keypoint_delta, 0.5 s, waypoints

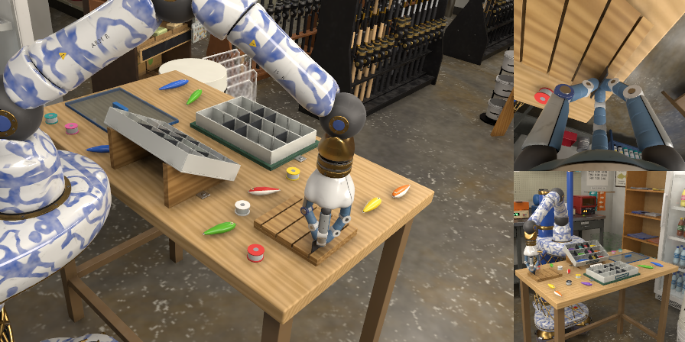R 161 603 740, 0 100 1, 74 0 -68, 2, tips 0 -9 147, 7 5 147, -7 5 147. Base. Camera 647, 3 53 85, 100 -6 0

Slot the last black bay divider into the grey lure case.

R490450520503500497497500503t500514493i485490490m513491491 B500500500
